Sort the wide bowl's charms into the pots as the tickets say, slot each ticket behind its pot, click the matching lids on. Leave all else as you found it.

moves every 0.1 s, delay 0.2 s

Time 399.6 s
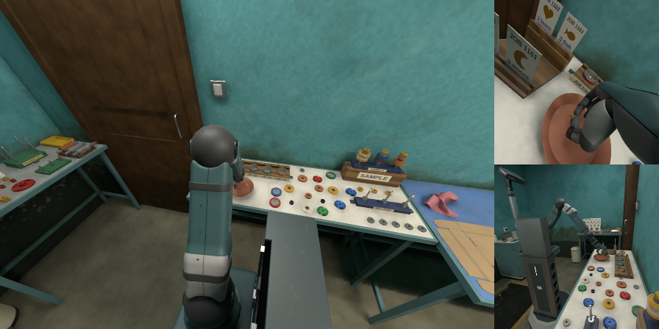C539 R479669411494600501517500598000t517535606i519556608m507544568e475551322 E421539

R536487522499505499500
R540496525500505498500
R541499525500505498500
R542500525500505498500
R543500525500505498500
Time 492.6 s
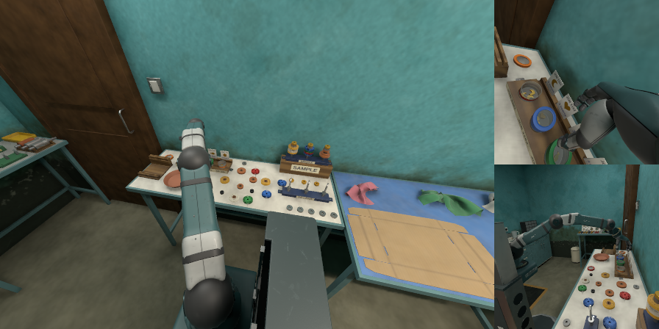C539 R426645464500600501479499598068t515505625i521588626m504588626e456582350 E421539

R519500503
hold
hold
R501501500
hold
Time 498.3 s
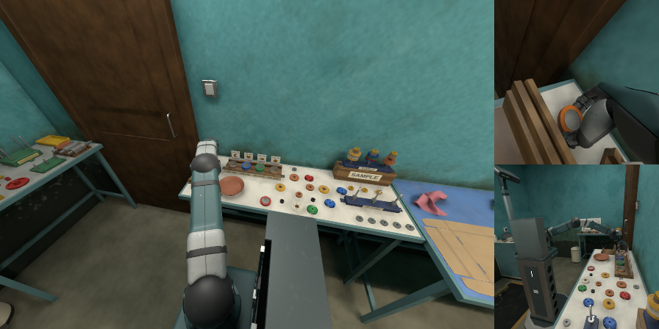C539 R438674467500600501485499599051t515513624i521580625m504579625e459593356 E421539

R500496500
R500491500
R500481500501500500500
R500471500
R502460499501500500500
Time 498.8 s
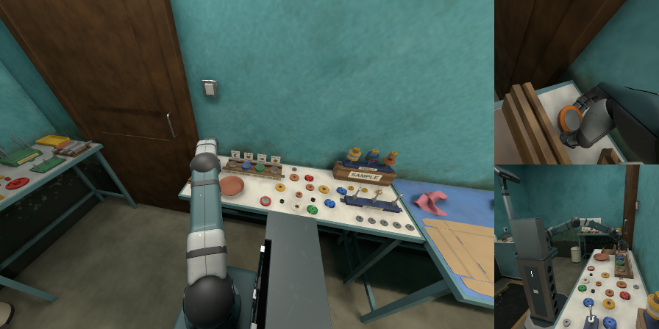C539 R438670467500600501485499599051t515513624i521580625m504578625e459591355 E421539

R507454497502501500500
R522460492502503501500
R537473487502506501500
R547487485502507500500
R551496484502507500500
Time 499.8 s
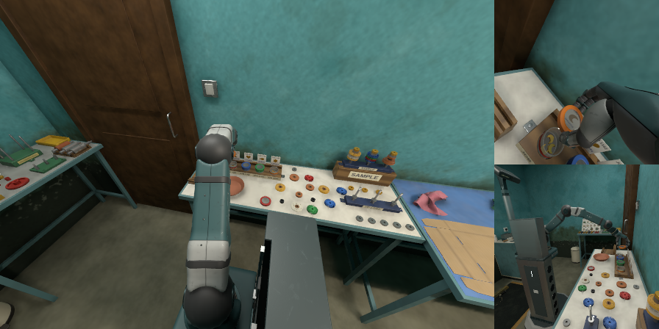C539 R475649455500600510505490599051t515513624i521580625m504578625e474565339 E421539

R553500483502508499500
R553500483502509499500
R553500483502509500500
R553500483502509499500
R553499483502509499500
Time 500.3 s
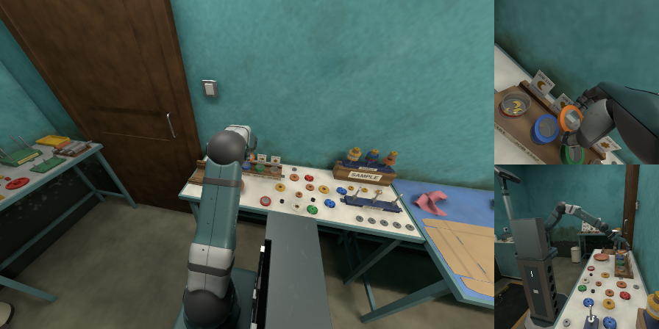C539 R503649445502599514521486597051t515513624i521580625m504578625e483560333 E421539

R553501482502509499500
R551503483502509499500
R540512487501507499500
R527520491500504499500
R514523495500502499500
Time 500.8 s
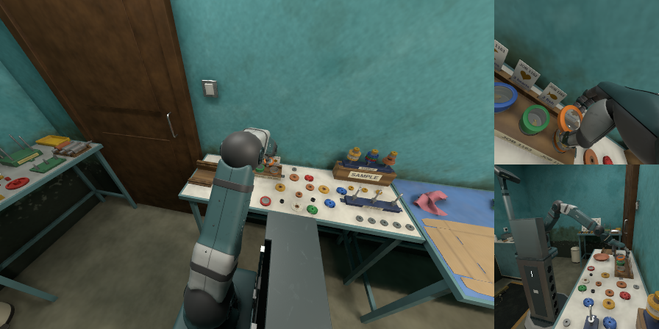C539 R528651437506598517536482592051t515513624i521580625m504578625e491559330 E421539

R506519498
R501511499
hold
R500500500
hold
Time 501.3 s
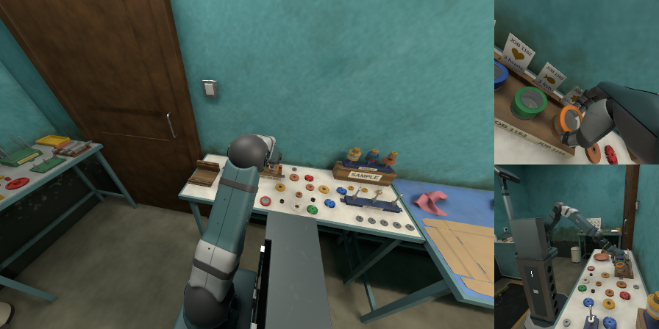C539 R532659436507598517538482591051t515513624i521580625m504578625e494562332 E421539

hold
R501501502497497498500
R502502503494495496500
R502505502495496498500
R501506500
R500504501
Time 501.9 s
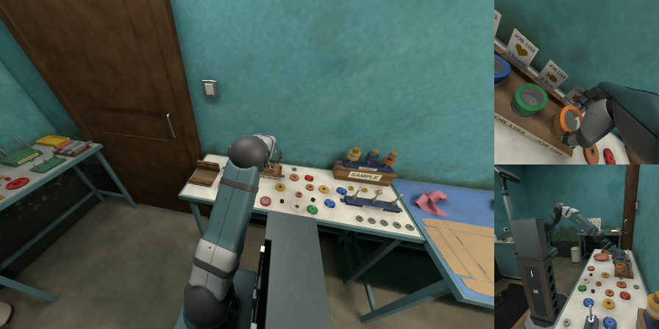C539 R533660436509599511532487594051t515513624i521580625m504578625e494564333 E421539

R501502502
R501502502499500500500
R501502502498500501500
R501502502494500502500
R501502503491500503500
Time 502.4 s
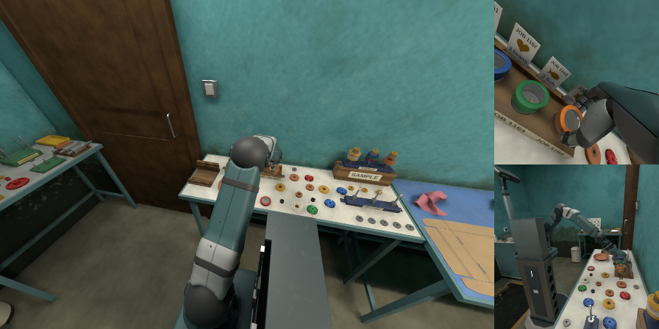C539 R533662437509599509532488594051t515513624i521580625m504578625e495566335 E421539

R501502503490500504500
R500502502492500503500
R500501500496500501500
R500501499
R500500500500500500500
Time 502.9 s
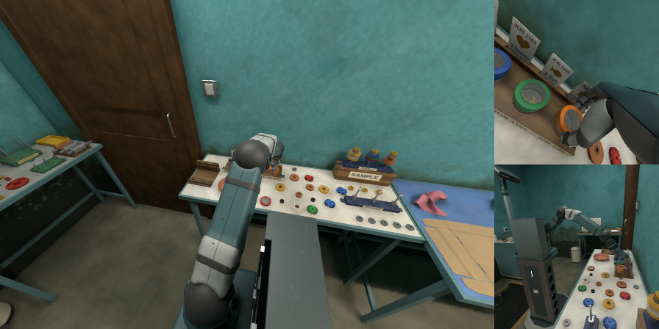C539 R534663437503600495532503595051t515513624i521580625m504578625e496570338 E421539

hold
hold
hold
Rt500508500i500495500m500497500
Rt500501500i500499500m500499500
Rt500498500i500502500m500502500
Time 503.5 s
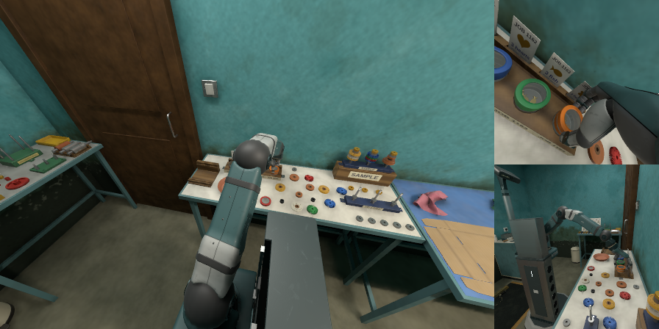C539 R534663438503600495532504595051t515513624i521580625m504579625e496570338 E421539

Rt500496500i500504500m500504500
Rt500496500i500505500m500505500
Ri500503500
Rt500499500m500503500
hold
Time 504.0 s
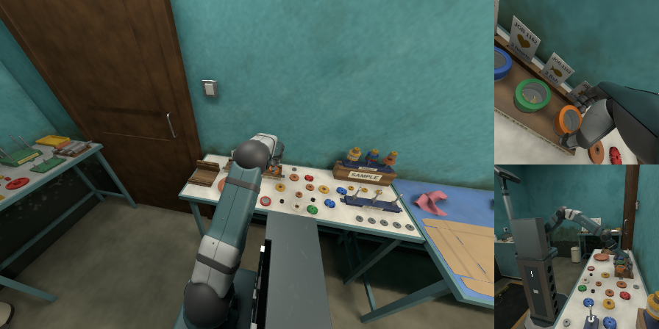C539 R534663438503600495532503595061t515508624i521585625m504584625e496570338 E421539

R500499500
R500498500
R500495500
R500491500
R500491499
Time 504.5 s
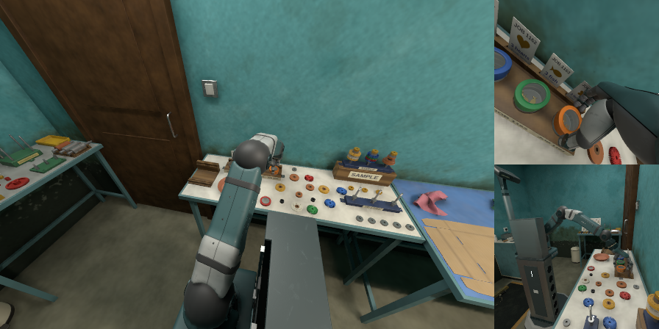C539 R534663438503600495532503595062t515508624i521585625m504585625e496570338 E421539

hold
hold
hold
Rt500513500i500488500m500488500
hold
Rt500512500i500488500m500488500
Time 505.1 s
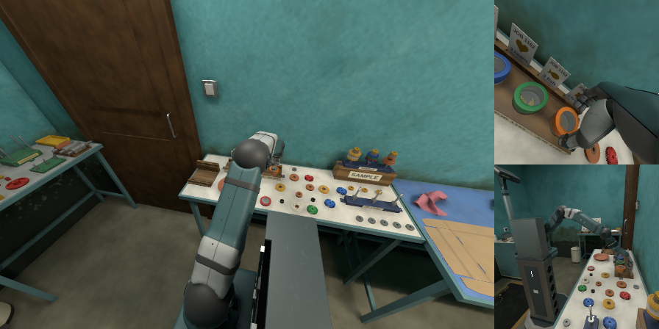C539 R534660437503600495532503595061t515508624i521584625m504585625e496569337 E421539

Rt500510500m500493500
Ri500495500m500495500
Rt500503500i500495500m500495500
Ri500499500m500499500
Rt500504499i500496499m500497499
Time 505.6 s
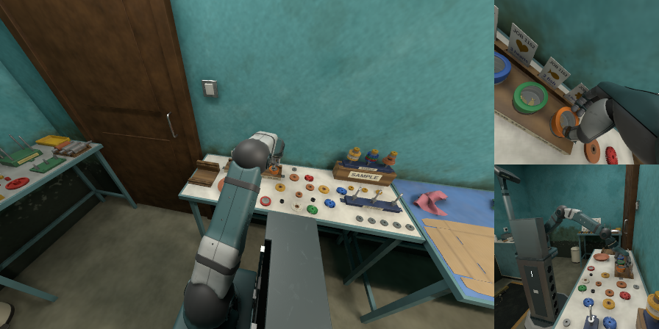C539 R534660437503600495532503595031t515525625i521570625m504570625e496569337 E421539

Rt500500499i500499500m500499500
Rt500505499i500496499m500498499
Rt501508498i500495499m500497499
Rt501511498i500493498m500496499
R499500500502502501500
R499500499505505502500t499493502i500504501m500502501
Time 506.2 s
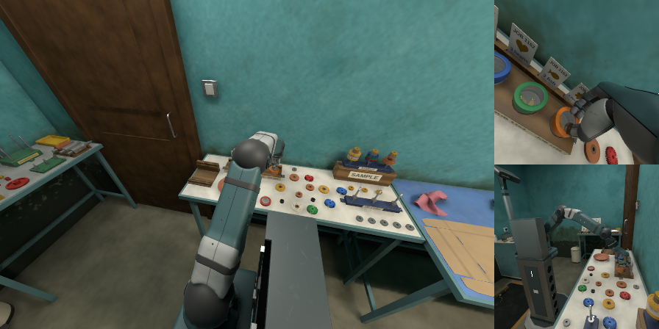C539 R534660437503600495532503595014t516534622i521562624m504564624e496569337 E421539

R500502499506506502500i500506502
R500504499
R500506500
R500506500
R500508499500500500500i500501500
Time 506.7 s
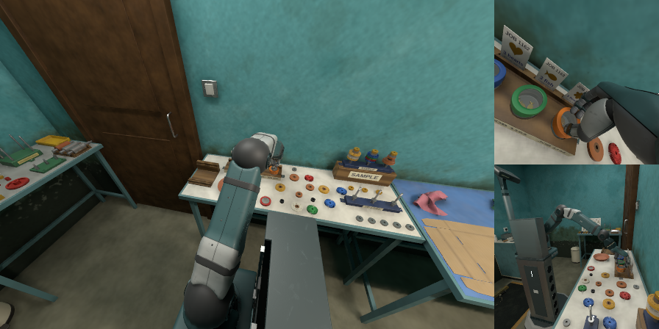C539 R533661438501600502538498592023t515528624i521565625m504566625e496567337 E421539

R500511499
R500513499
R500515499
R500517499m500501501
R500519499
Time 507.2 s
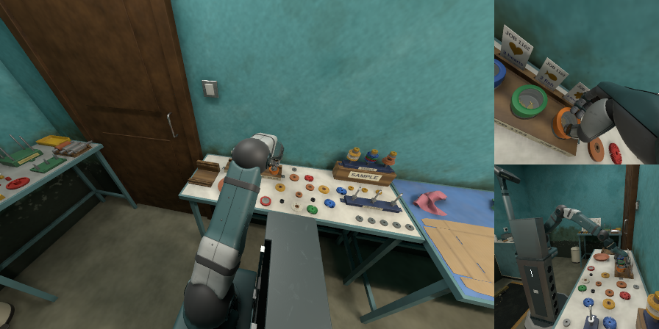C539 R533661438501600503539497592023t515528624i521566625m504566625e496568337 E421539

R500502502t500498501
R500502501t500500501i500499500m500499500
Rt501505499i500495499m500497499
Rt501508498
Rt501507498i500496499
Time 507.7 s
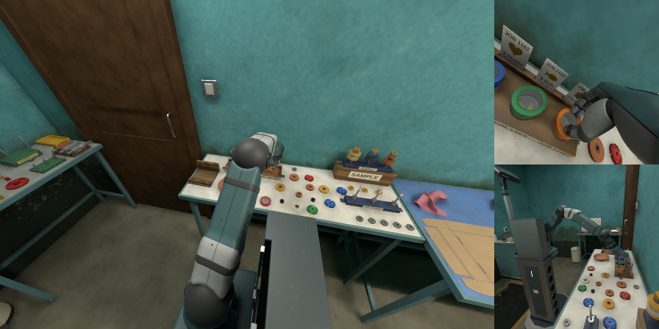C539 R533661438500600502538498592021t515529624i521565625m504565625e496568337 E421539

hold
Rt500495501i500505501m500503501
R500498500t500478502i500518501m500515501
R500494499t500464501i500523502m500522501
R498493492t500467499i500522500m500519500
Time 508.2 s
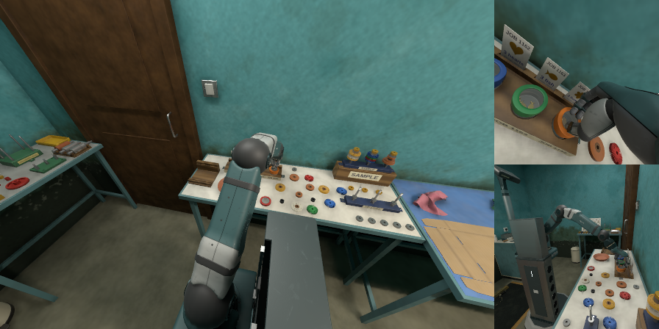C539 R533661437501600502538498592025t515528624i521568625m504568625e495567336 E421539

R494497481t500487499i500512500m500512500
R490500469t500502500
R486502459i500501500m500502500
R484503454499501500500
R484504452t500502500
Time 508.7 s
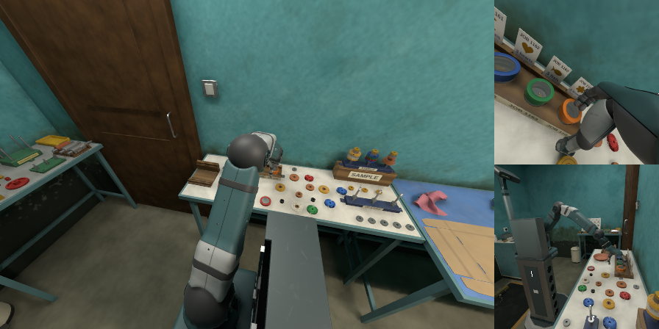C539 R529660425501600502538498592070t515504624i521589626m504588626e492559328 E421539

R484505452
R484505451499501500500
R484506454
R485507458499501501500
R488508466
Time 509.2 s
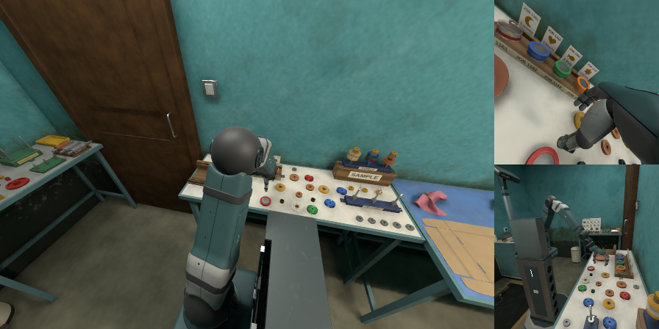C539 R520663399501600502540498592068t515506624i521588626m504588626e487548313 E421539

R492509474
R495508485
R498504494
hold
hold
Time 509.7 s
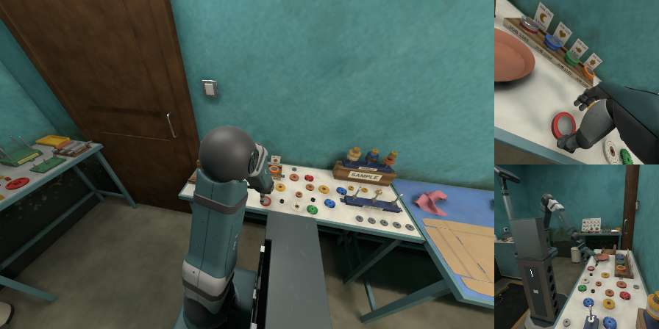C539 R516666387501600501541499591068t515506624i521588626m504588626e485545308 E421539

R501500501500500500500
hold
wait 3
R502509500
R503518500500501500500
R503519500
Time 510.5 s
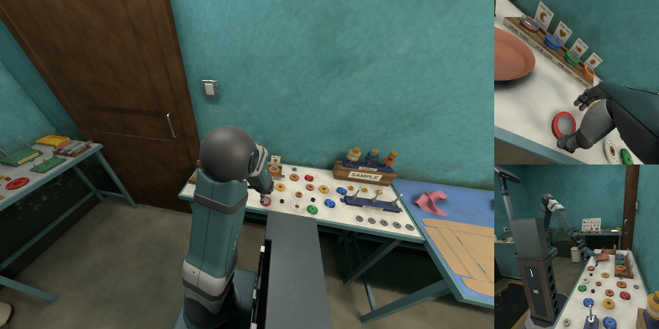C539 R516667387501600501541499591068t515506624i521588626m504588626e485546309 E421539

R501515499
R500508499
hold
hold
Rt500512500i500489500m500488500
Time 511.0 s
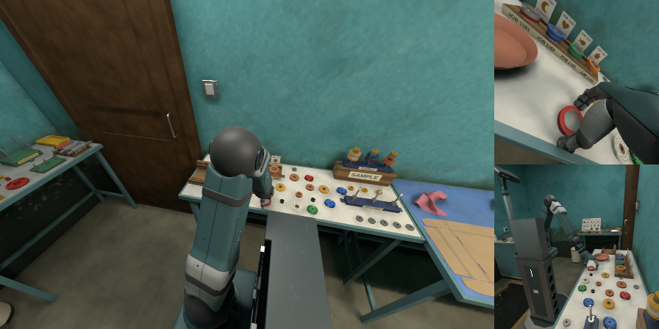C539 R517674387501600501541499591068t515505624i521588626m504588625e488548314 E421539

R500501500
Rt500512500i500489500m500489500
Rt500504500i500500499m500500499
Rt500510499i500497499m500500499
Rt501515498i499494499m500498499
hold
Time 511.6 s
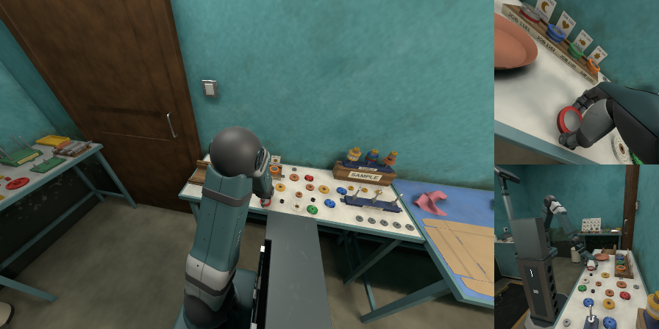C539 R517674387500600501541499591054t515511625i521580625m504579625e488548314 E421539

Rt501515498i499490499m500494499
R500499500
R500495500
R500488500m501494499
R500478500501500500500
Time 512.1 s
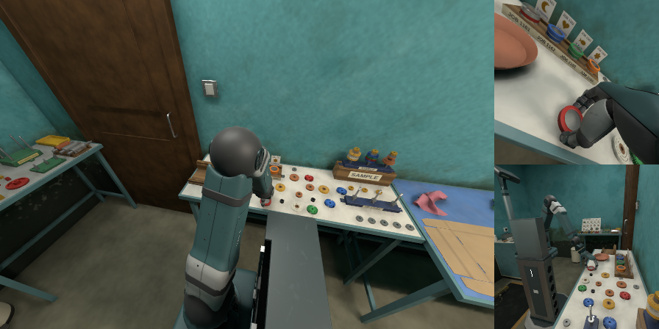C539 R517674387500600501541499591051t515513624i521580625m503579625e487548313 E421539

R498470503502499499500
R494463509502498499500
R486467519502496499500
R477480530502493499500
R472491537503491499500
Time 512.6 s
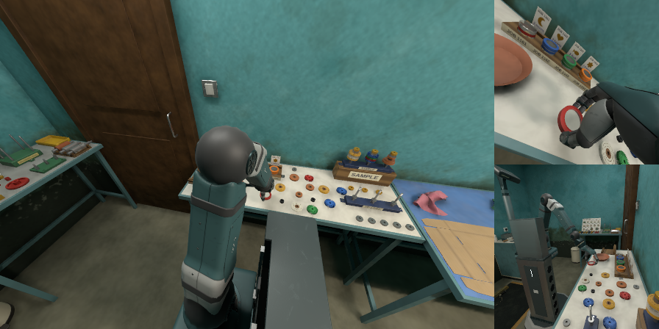C539 R515659390502600504539496592051t515513624i521580625m504579625e482543304 E421539

R470497540503491499500
R469499540503491500500
R469501541503492500500
R469501541503492500500
R468500540503493500500
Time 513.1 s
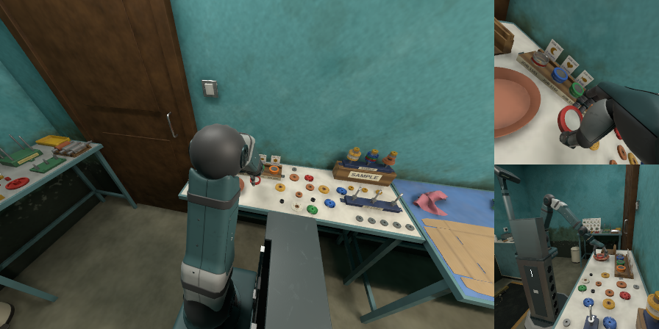C539 R500655410502600508524491597051t515513624i521580625m504579625e480547314 E421539

R468500540504493500500
R469500540504493500500
R470500540503494500500
R470500539503494500500
R472502536503495500500
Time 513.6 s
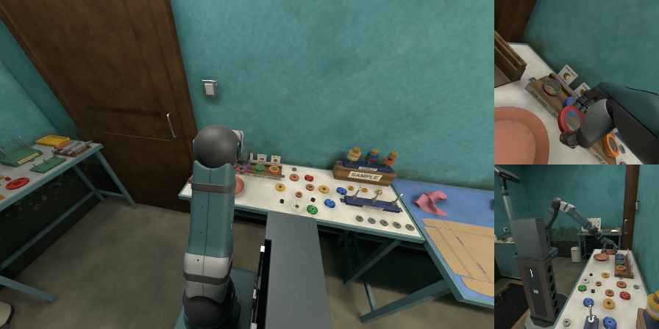C539 R484655432502599514511486598051t515513624i521580625m504579625e476555328 E421539

R476504531503496500500
R482507523503497500500
R489511513
R494510506501499500500
hold
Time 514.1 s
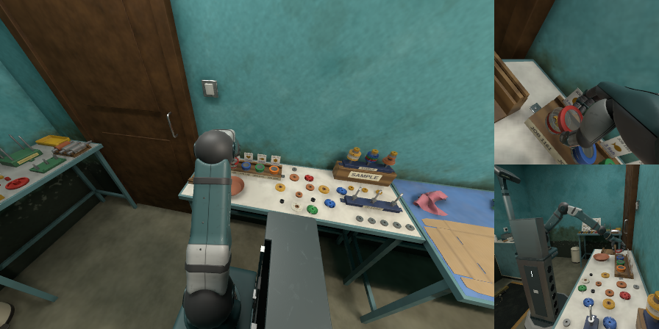C539 R472658449501598518503482598051t515513624i521580625m504579625e473563337 E421539

hold
hold
R500500500
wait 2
R499499499
hold
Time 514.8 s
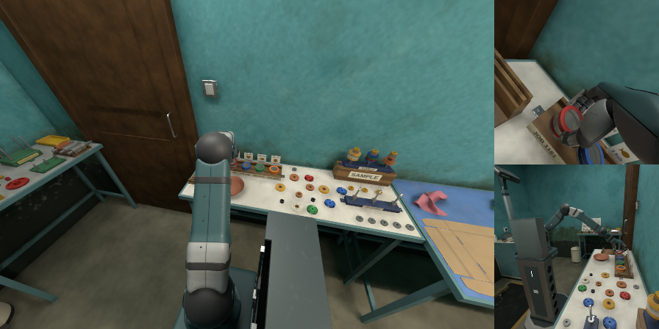C539 R471659450501598518502482598051t515513624i521580625m504579625e472564338 E421539

R500500500
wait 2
R499502500501497497500
R499504500503494494500
R499505500503493493500
R499505500503494493500
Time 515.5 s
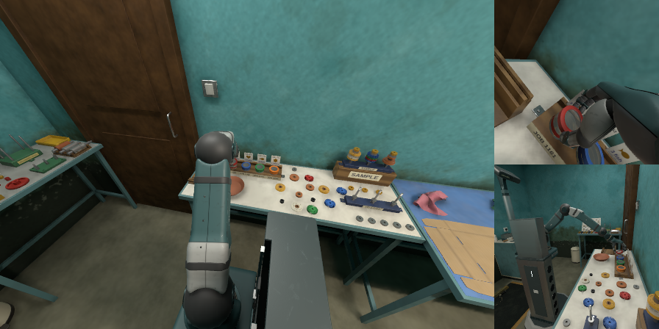C539 R471660450503598519499481598051t515513624i521580625m504579625e472564339 E421539

R499503502502496496500
R500502503
R500502502499500500500
R500502501498500500500
R500502502494500500500
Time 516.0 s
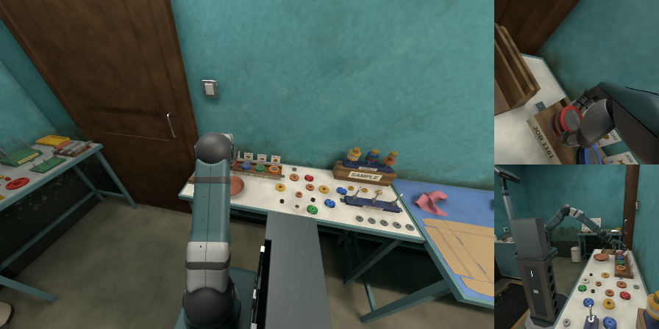C539 R471662451509597523490478597051t515513624i521580625m504579625e472565340 E421539

R500502504490500500500
R500502504489500500500
R500502502491500500500
hold
R500501500
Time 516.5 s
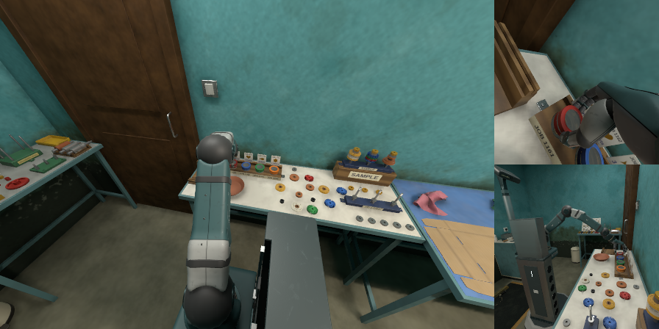C539 R471663452509599509490492599051t515513624i521579625m504579625e472569343 E421539

hold
hold
hold
Rt500508500i500495500m500497500
Rt499500500i500499500m500499500
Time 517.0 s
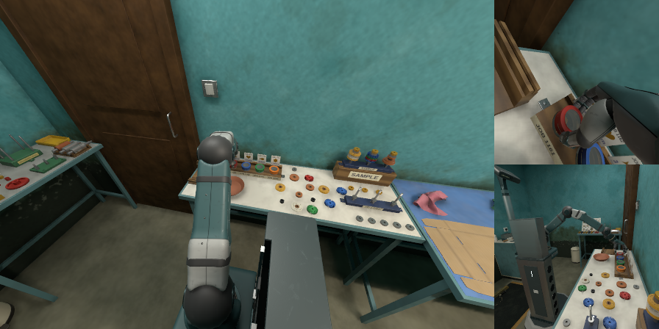C539 R471663452509599507490494599051t515513624i521579625m504579625e472569343 E421539

Rt500498500i500502500m500502500
Rt500496500i500505500m500505500
hold
Rm500504500
hold
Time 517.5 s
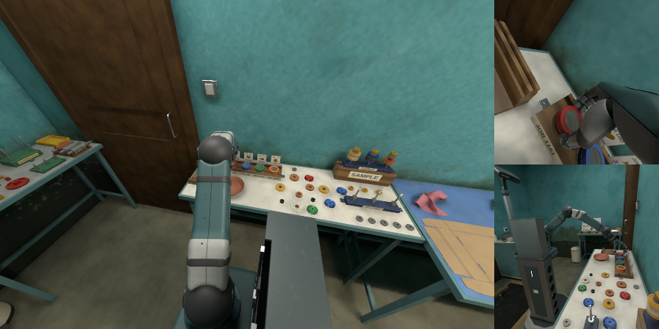C539 R471663452509599507490494599058t515510624i521583625m504582625e472569343 E421539

hold
R500499499
R500498499
R500495500
R500491500
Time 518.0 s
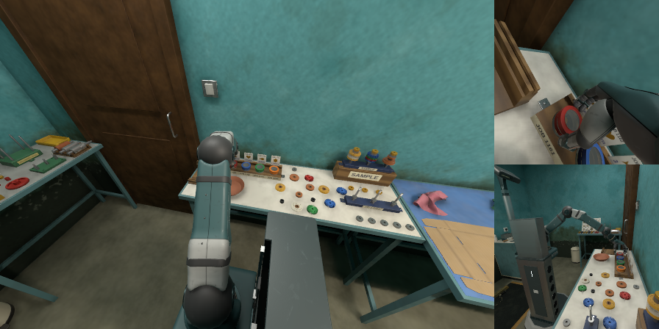C539 R471663451509599507490494599062t515508624i521584625m504585625e472569343 E421539

R500491500
hold
hold
hold
Rt500513500i500488500m500488500
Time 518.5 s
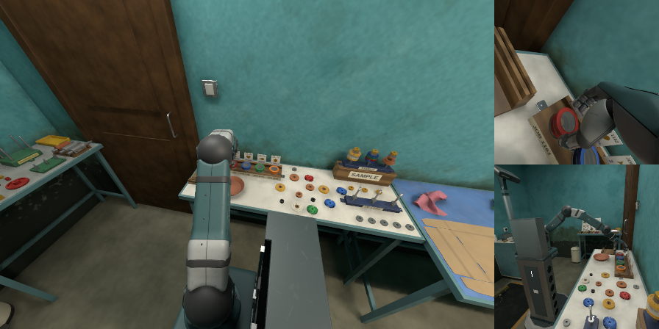C539 R471660451509599507490494599062t515508624i521584625m504585625e472568342 E421539

hold
Rt500512500i500488500m500488500
Rt500510500m500495500
Rt500504500i500495500m500495500
Rt500499500i500498500m500498500
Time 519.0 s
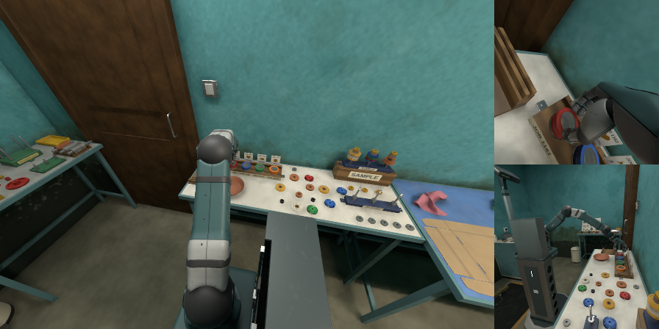C539 R471660451509599507490494599035t515522625i521571625m504571625e472568342 E421539

Rt500502499i500498499
Rt501507498i500494499m500497499
Rt501509498i500494499
Rt501508499i500495499m500497499
Rt500506499i500496499m500497499
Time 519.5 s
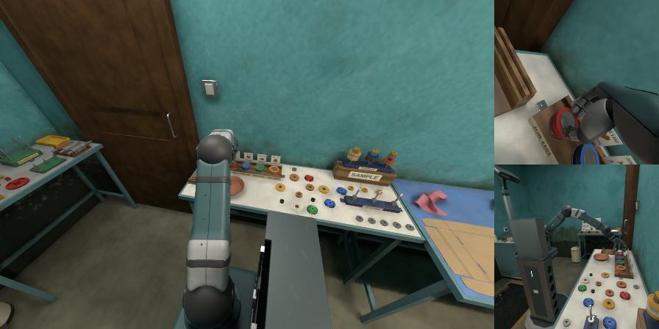C539 R471660452509599507490494599023t516528623i521564625m504567625e472568342 E421539

Rt499496501i500502501m500501501
Rt499500500i500499500m500499500
Rt499497501i500503501m500501501
R500500500499501501500t500498501i500503501
R501500500498505504500
R501500499497507506500
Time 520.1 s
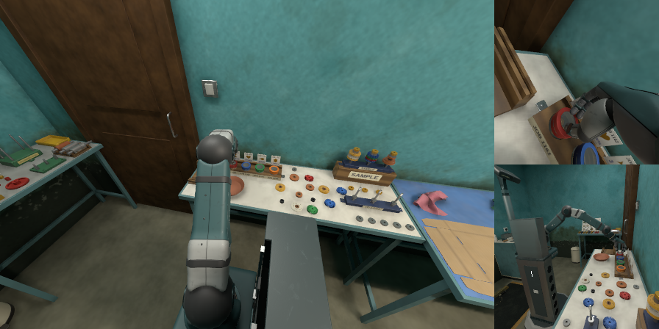C539 R471660451508599506491495599022t515529624i521564625m504566625e472568342 E421539

R501500499497508506500
R501501500498506505500
R500504500
R500505500500501501500
R500507499
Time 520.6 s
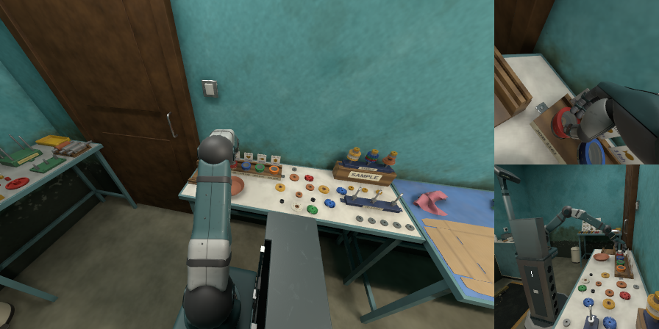C539 R471661451500600502502498600024t515527624i521566626m504566625e472569343 E421539

R500509499
R500511499
R500513499i500501500
R500515499
R500518499
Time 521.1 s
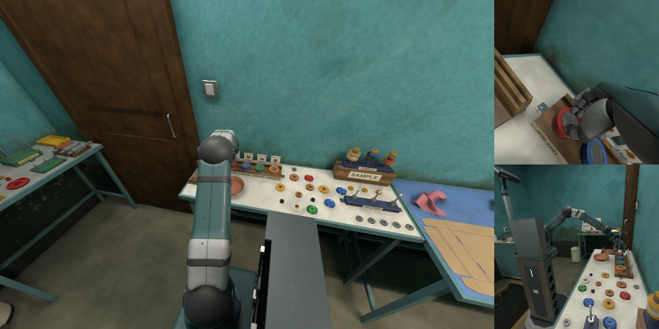C539 R471661452500600502503498600024t515528624i521566625m504566625e472569344 E421539

R500520499t500499501
R500502502i500499500
R500502501t501503500i500496500m500498500
Rt501507499i500494499m500497500
Rt501508498m500497499
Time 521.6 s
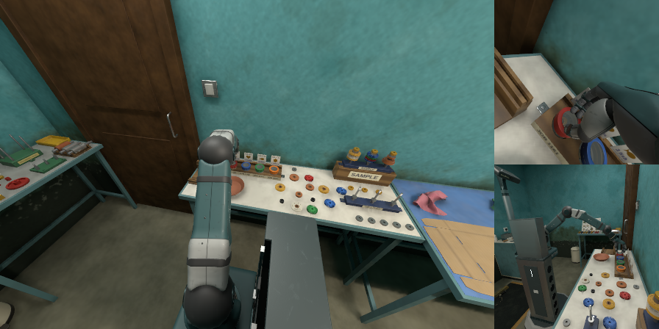C540 R471661451500600501503499600024t515527624i521565625m504566625e472569342 E421539

Rt501506499i500498499
hold
R501501500t500489501i500510501m500508501
R501497500t500473501i500522501m500516501
R500490499t500459499i500526501m500523501
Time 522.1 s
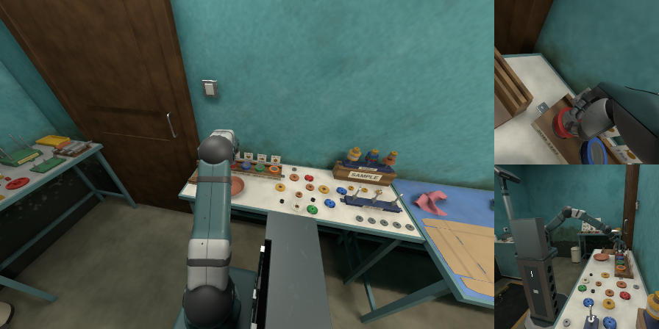C539 R471661451500600502503498600016t516533623i521563625m504565625e472569343 E421539

R500478497t500469499i500523500m500518501
R500469493t500488499m500515500
R500465482t500501500
R500466469499500500500t500505501
R500472462
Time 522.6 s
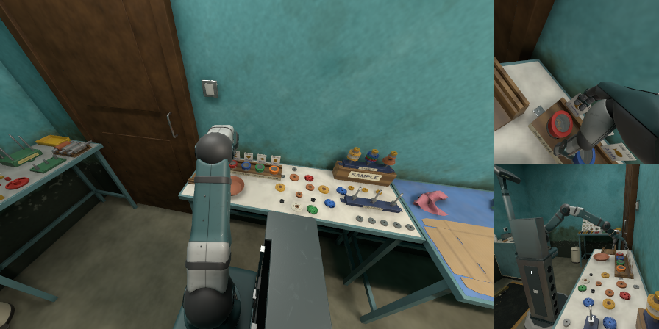C540 R471649447500600502503498600080t515498624i521593625m504592626e472562336 E421539

R501479463498500500500
R501486469
R500490477
R500495488
R500499496
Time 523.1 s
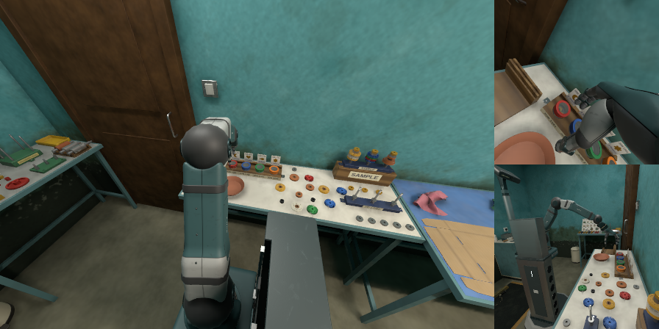C539 R471638430500600501503499600078t515501625i521593625m504593626e472550320 E421539

hold
hold
hold
hold
hold
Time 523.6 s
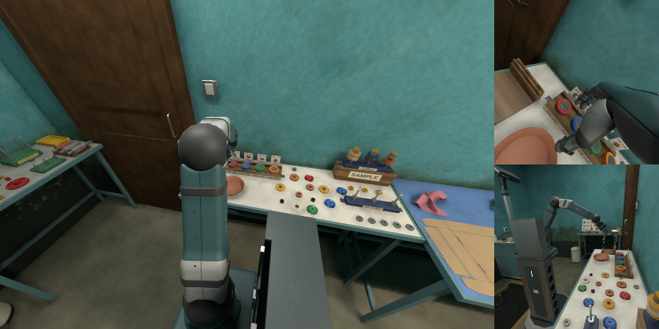C539 R471638428500600500503500600078t515501625i521593625m504593626e472549319 E421539

hold
hold
hold
hold
hold
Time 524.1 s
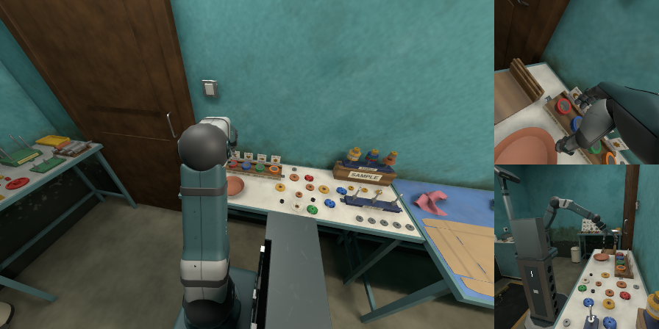C539 R471638428500600500503500600078t515501625i521593625m504593626e472549319 E421539

done
